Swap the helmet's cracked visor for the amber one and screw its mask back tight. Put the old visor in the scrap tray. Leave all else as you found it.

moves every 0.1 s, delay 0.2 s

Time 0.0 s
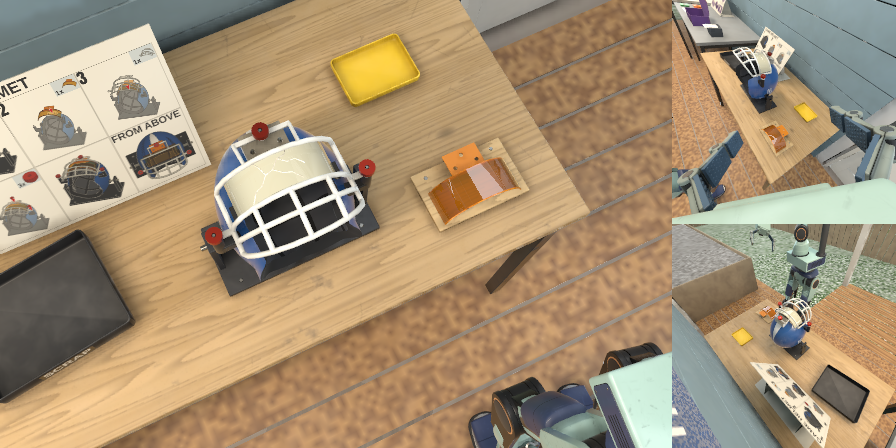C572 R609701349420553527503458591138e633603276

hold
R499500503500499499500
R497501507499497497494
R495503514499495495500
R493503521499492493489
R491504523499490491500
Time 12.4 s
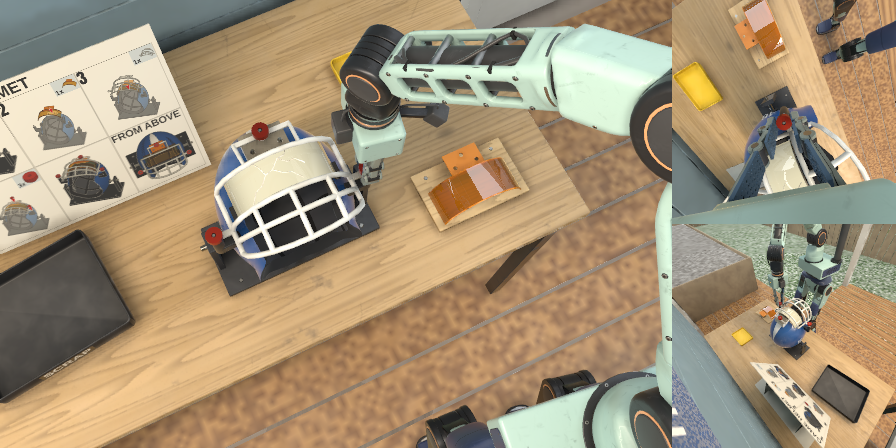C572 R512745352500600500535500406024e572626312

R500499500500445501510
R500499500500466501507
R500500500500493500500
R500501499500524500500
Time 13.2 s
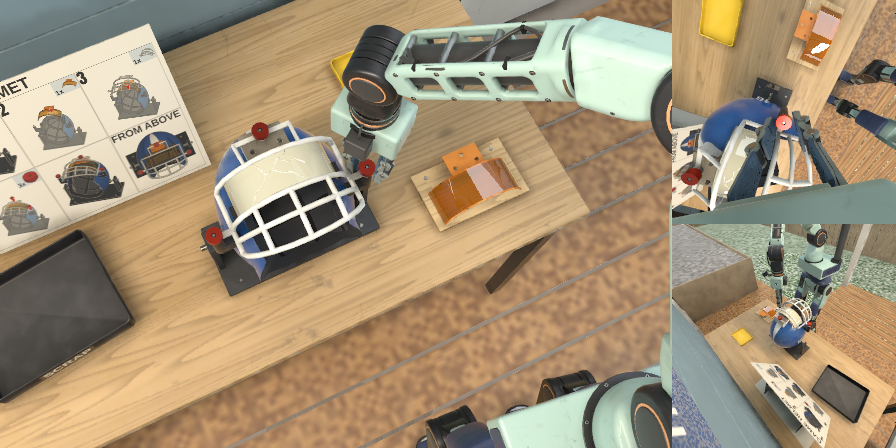C572 R512745352500600500581500442031e576627315

R500500500500560500500
R500500500500559500500e489496489
R500500500500554500468
R500500501500534500500
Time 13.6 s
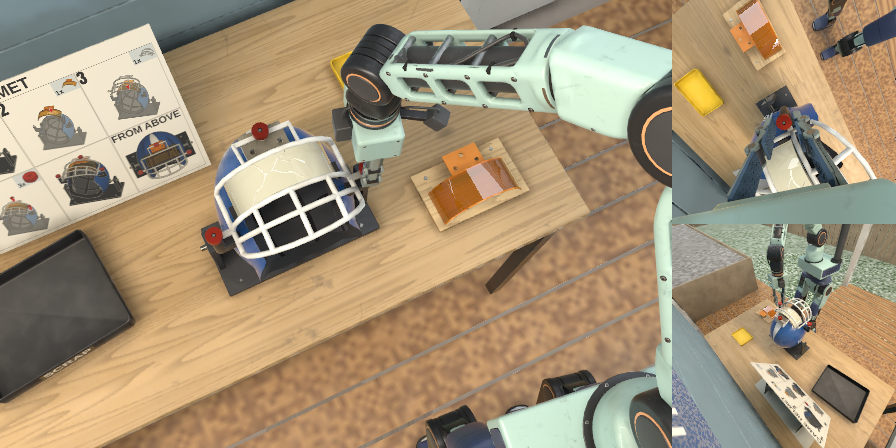C572 R512745352500600500495500400031e568624308

R499500500500507500500
R500500500500476500500
R500500500500452500500
R500500500500443500500
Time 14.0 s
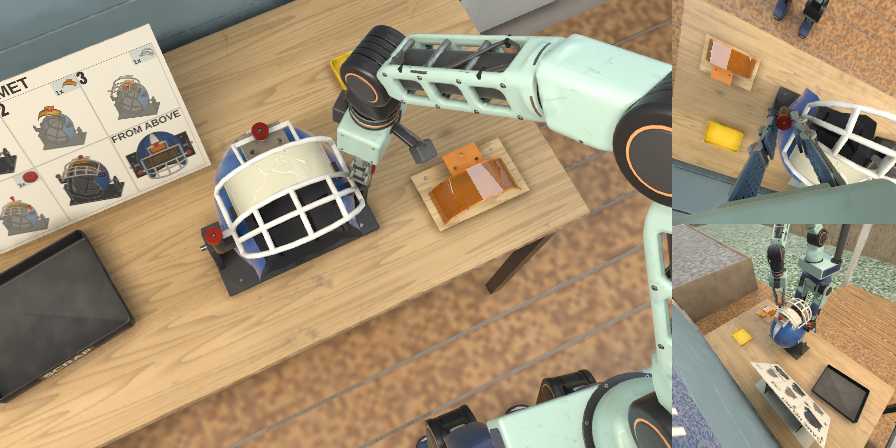C572 R512745352500600500458500409025e567624307

R499500500500440500500
R499500500500440500500
R499500500501441500500
R499500500500442500500
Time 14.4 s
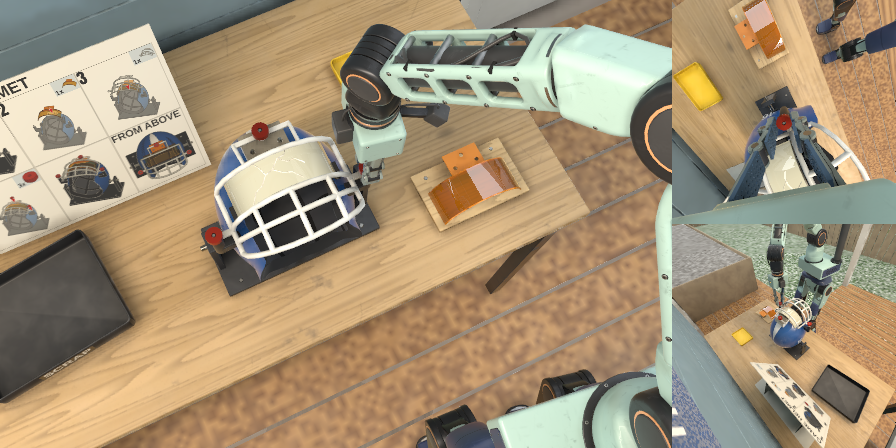C572 R512745352500600500535500406024e572626312

R500500500500445501500
R500500500500466501500
R499500500500487501500
hold
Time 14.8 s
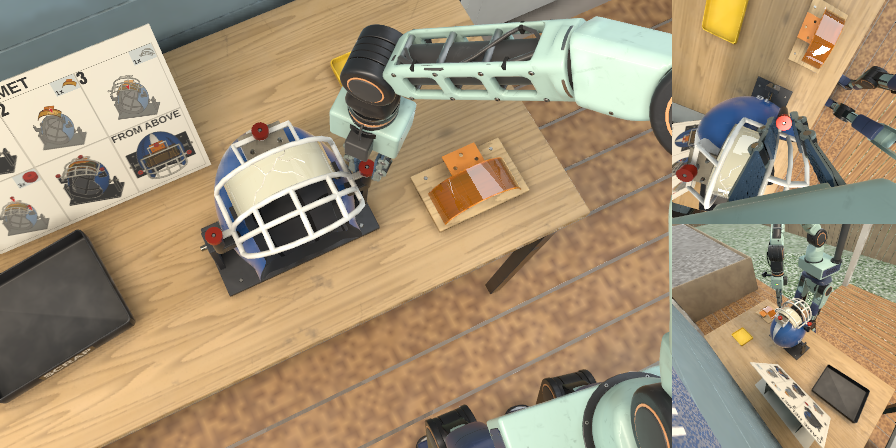C572 R512745352501600500594499466024e577629317

hold
R499500500500501500510
R500500500500506500507
R500500499500526501500
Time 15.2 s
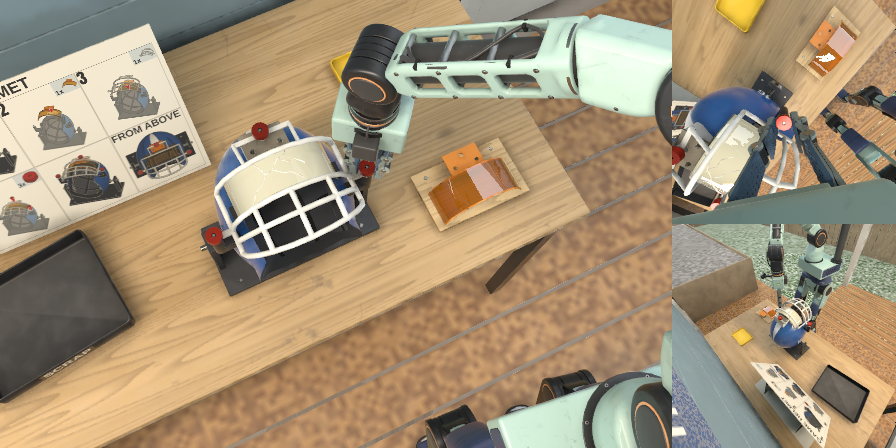C572 R512745352500600500597499477024e578629318

R501500500500548501500
R500500500500558500500
R500500500500559500500e488493489
R500500500500559500500
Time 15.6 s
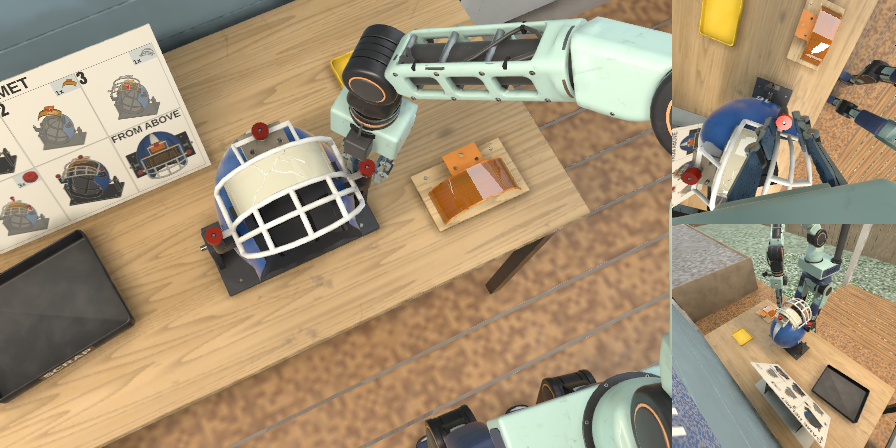C572 R512745352500600500582500443031e576627315

R501500500499559500500
R500500500499558500500
R500500500500555500468
R500499500500534500500
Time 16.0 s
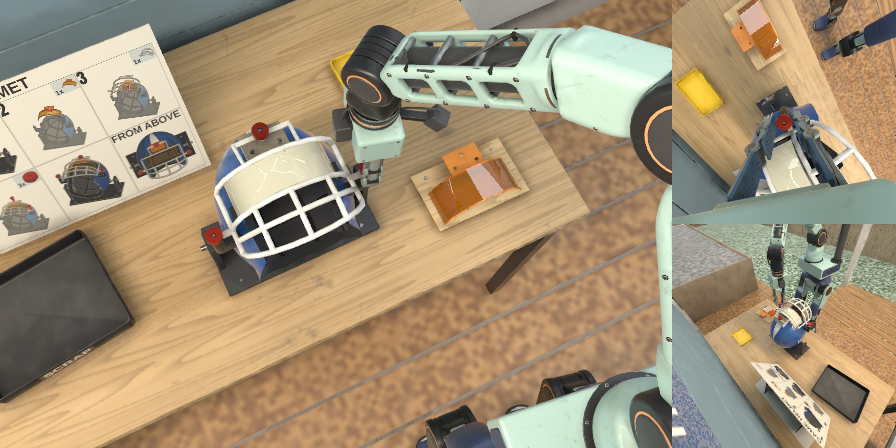C572 R512745352500600500507500400031e570625310

R500500500500506500500
R500500500500476500500
R500500500500452500500
R500500500500442500500
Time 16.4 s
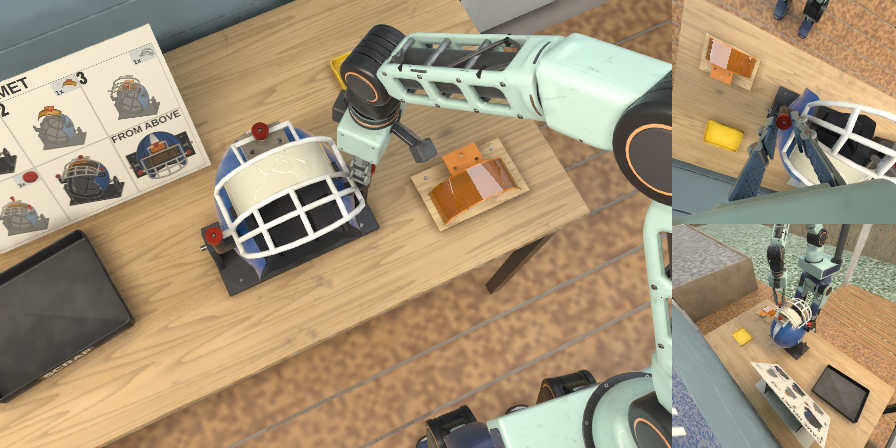C572 R512745352500600500458500409025e567623307

R500500500501441500500
R500500500501441500500
R500500500501441500500
R500500500501442500500
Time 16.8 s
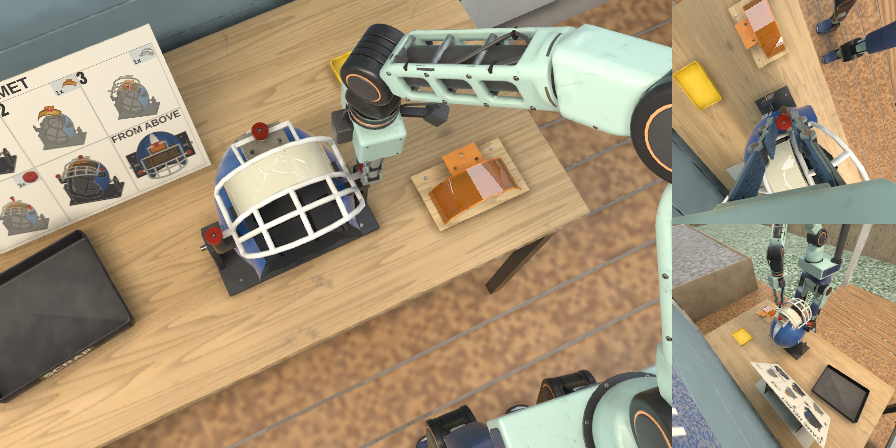C572 R512745352500600500536500407024e572625312

R500500500500445500510
R500500500500467501507
R500500500500494501500
R500500500500524500500
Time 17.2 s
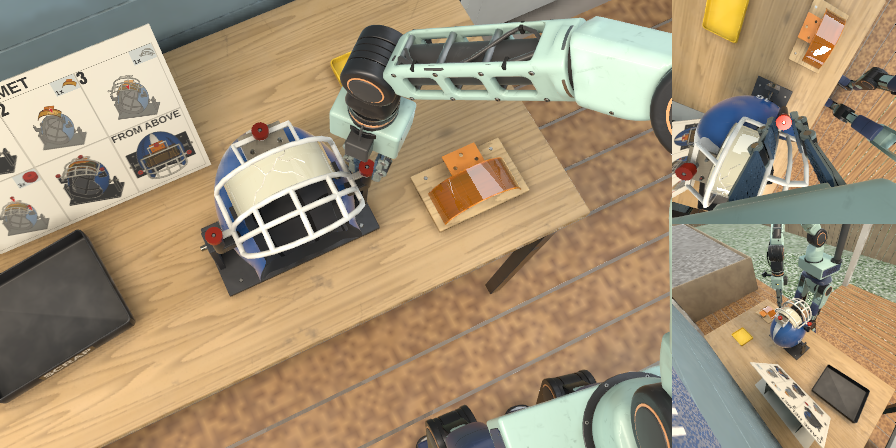C572 R512745352501600500594499467025e577629317

R500500500500548500500
R499500500500558500500e488493488
R500500500499560500500
R500500500499560500500
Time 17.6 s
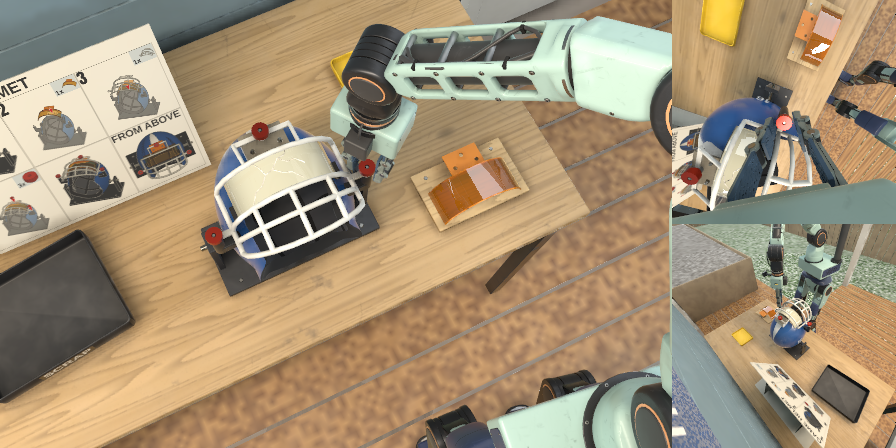C572 R512745352500600500582500443032e576627315

R500500500500559500500
R500500500500559500500
R501500500500555500468
R500499500500533500500
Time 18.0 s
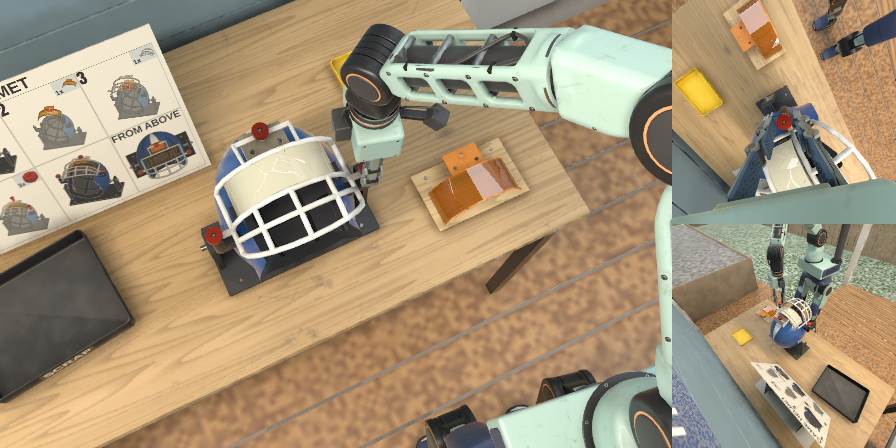C572 R512745352500600500507500400032e570625310

R500500499500507500500
R500500500500476500500
R500500500500452500500
R500500500500443500500
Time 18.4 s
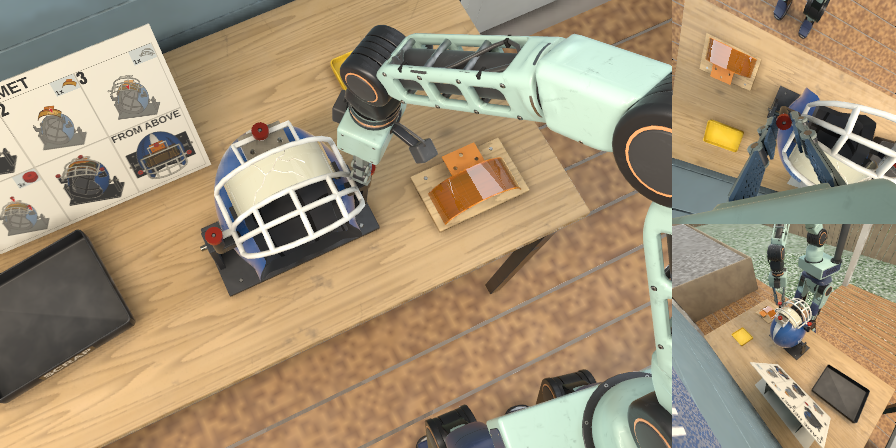C572 R512744352500600500463500407025e568624307

R500500500500441500500
R500500500501441500500
R500500500501441500500
R500500500501441500500
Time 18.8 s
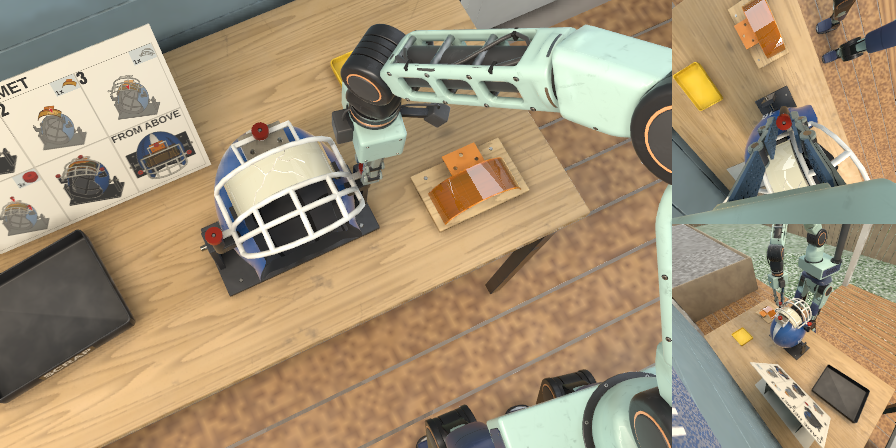C572 R512744352500600500535500406024e572625311

R500500500500445500510e515510515
R500500500500466500507
R500500500500494500500
R499500499500524500500
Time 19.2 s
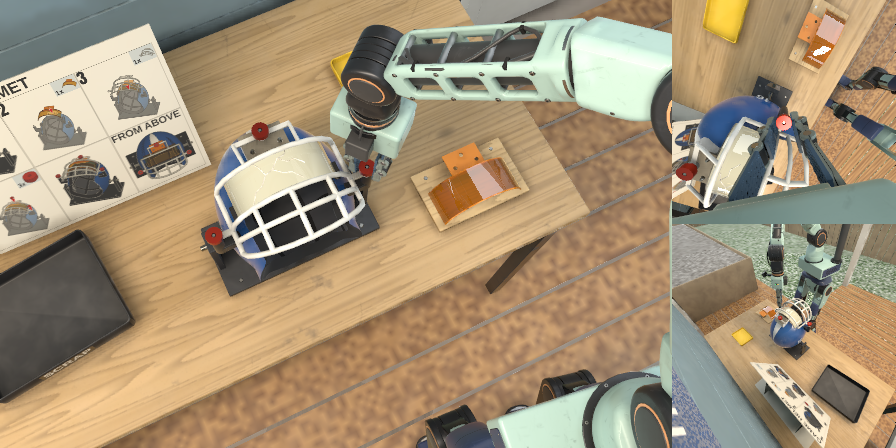C572 R512744352501600500594500466026e578629317

R499500499500547501500
R500500500500558501500
R500500500499559500500
R500500500499559500500
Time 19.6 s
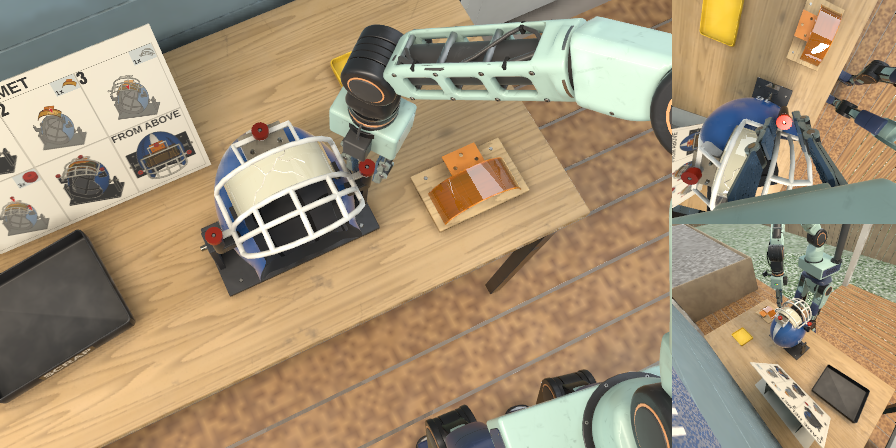C572 R512745352500600500582500443031e576628315

R500500501500559500500
R501500500500559500500
R500500500500554500468
R500500500500533500500
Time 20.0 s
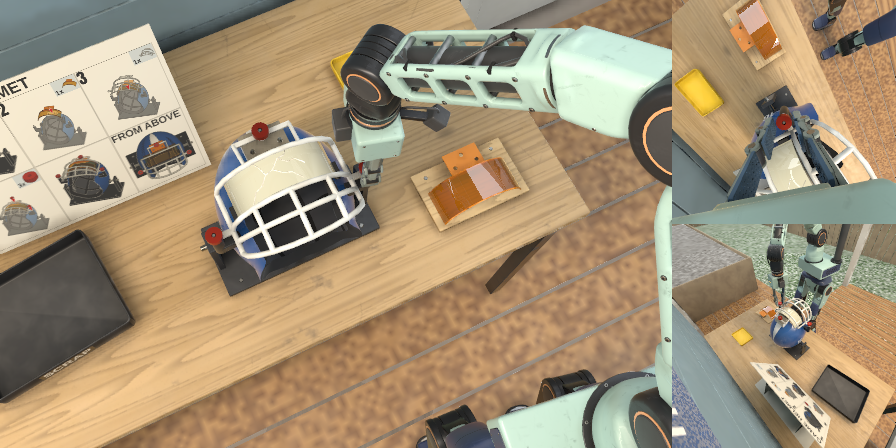C572 R512745352500600500506500400031e570624310

R500499500500507500500
R500499500500476500500
R500499500500452499500
R500499500500442500500
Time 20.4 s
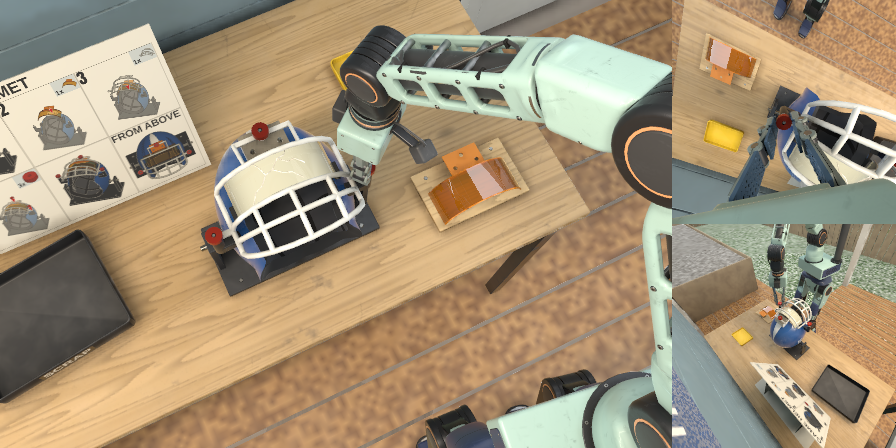C572 R512745352500600501458500409025e567623306

R500499500500440500500
R500499500500441500500e516508515
R500499500500442500500
R500499500500441500500
